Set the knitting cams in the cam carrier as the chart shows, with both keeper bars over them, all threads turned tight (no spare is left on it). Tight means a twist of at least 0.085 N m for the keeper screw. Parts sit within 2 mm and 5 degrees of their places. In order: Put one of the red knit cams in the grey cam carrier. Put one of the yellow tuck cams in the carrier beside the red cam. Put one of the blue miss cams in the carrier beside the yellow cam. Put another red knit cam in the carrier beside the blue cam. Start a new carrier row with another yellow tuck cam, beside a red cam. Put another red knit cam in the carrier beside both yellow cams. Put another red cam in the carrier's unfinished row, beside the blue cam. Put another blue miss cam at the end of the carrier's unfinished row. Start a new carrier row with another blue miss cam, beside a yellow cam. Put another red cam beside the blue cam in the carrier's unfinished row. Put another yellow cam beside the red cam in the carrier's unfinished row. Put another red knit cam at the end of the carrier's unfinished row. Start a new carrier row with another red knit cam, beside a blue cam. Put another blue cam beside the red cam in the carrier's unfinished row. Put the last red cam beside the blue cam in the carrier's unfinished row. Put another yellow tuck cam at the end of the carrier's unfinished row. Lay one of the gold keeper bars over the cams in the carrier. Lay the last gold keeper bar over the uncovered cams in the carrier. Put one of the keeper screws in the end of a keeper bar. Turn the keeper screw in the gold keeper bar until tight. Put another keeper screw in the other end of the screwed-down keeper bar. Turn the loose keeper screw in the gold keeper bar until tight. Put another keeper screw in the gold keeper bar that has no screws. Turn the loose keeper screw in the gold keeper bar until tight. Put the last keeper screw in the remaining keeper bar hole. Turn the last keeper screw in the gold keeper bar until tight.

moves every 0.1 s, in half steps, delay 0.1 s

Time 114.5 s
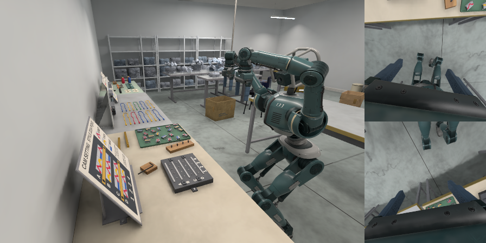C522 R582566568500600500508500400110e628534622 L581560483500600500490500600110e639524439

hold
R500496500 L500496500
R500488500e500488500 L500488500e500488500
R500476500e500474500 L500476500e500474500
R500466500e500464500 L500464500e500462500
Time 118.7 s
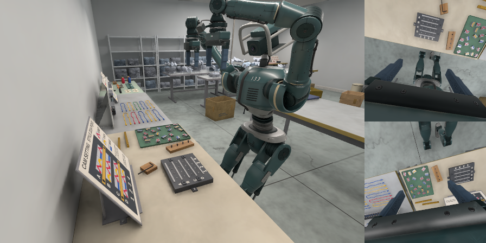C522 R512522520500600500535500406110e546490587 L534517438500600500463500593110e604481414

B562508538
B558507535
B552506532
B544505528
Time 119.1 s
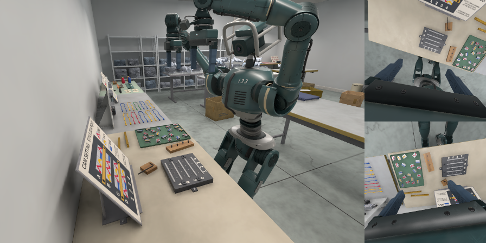C522 R488522494500600500546500411110e513490565 L519517416500600500453500588110e591481399

B537504523
B529503518
B520502512
B510501506
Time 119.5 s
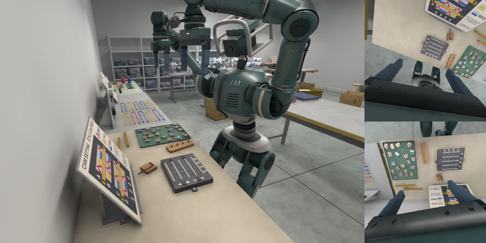C522 R475522479500600500551500414110e493490549 L511517403500600500447500585110e583481390

hold
hold
hold
hold
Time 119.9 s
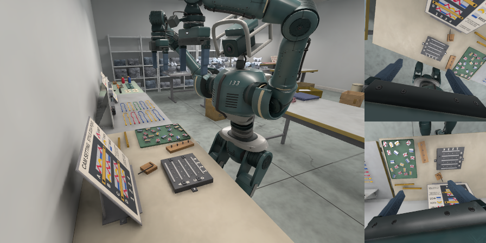C522 R475522478500600500552500415110e491490547 L511517402500600500447500585110e582481388

hold
hold
hold
R499502502500508500500 L506510496
R501508504500518500500 L514526490500496500500e513512473
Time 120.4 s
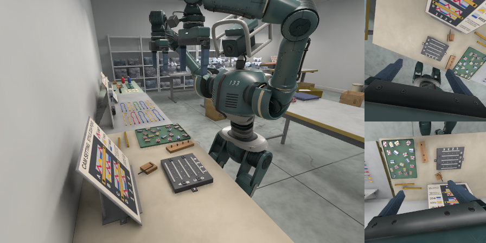C522 R474522478500600500552500415110e491490547 L511517402500600500447500585110e582481388

R503522509500542500500e493512515 L532558479500492500500e527534437
R504536514500566500460e488522523 L547590467500490500500e542552417
R503558518500580500460e482534530 L558614458500488500500e553566410
R504576520500586500460e476542534 L563624456500486500500e557574416
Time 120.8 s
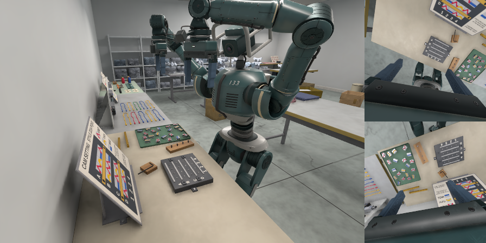C522 R475528480500600500516500401103e488495552 L519532396500600500442500581110e591491372

R504594520500590500460e473552535 L565628456500484500500e557586422
R504604520500590500460e473554535 L565630456500484500500
R504610520499590497460e474558534 L566630454500486500500e561594444
R503610522498590499466e481554532 L565626456500486500500e563602451
